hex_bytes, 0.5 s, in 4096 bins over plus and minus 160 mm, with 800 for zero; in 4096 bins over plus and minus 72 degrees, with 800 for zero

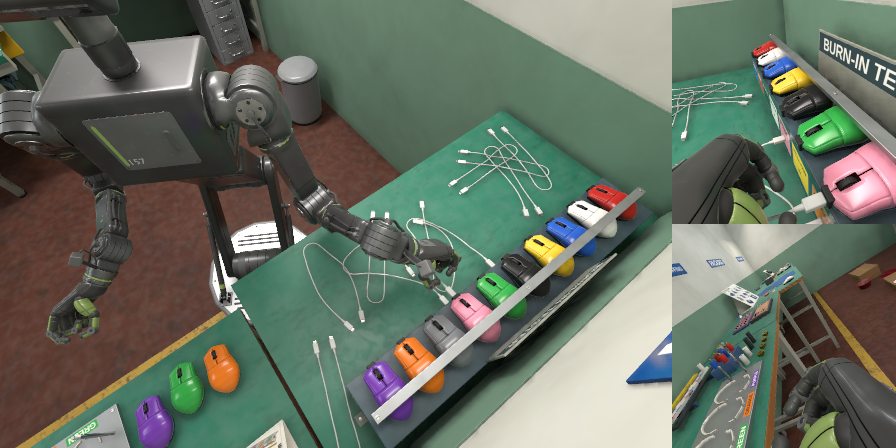R -631 749 122, 24 35 -91, -97 0 -26, 10, tips 17 29 106, 18 65 108, 7 43 74, -10 40 66, -21 40 59. L 208 735 250, 30 86 -40, -82 2 -58, 10, tips 18 -29 106, 17 -65 108, 6 -44 73, -10 -41 64, -22 -39 57. Base. Camera 855, -5 87 48, 100 5 0

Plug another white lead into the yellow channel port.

7FE8077F9800800800E6380080080080080080080080080080080080080080080057DB365BB73E884911E5A80080080080080080080080080080080D80A80B801812800800800
